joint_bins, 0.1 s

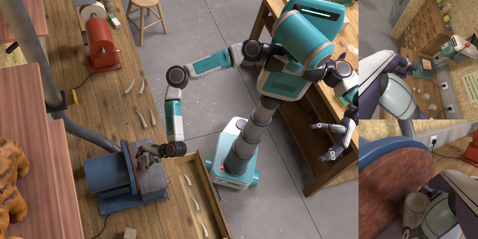R joints 63 61 -87 81 -142 89 -15, 504 -553 379, 41 -28 -87, -57 -82 0, 55, tips 15 10 122, 21 81 123, 4 80 123, -12 84 120, -27 85 105. L joints 83 44 -35 123 70 -90 136, 473 75 880, 34 -88 -32, -80 -45 39, 93, tips 15 10 122, 21 -103 119, 4 -105 123, -13 -106 119, -28 -101 98. Torso joints 650. Camera 1107 -338 1897, -50 -6 -87, -25 97 8

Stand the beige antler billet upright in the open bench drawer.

128 128 128 128 128 128 128 131 128 129 128 128 126 128 128 127 128 128 127 128 128 128 128 128 128 128 128 128 128 128 255 128 128 128 128 128 128 128 128 128 128 128 128 128 128 128 128
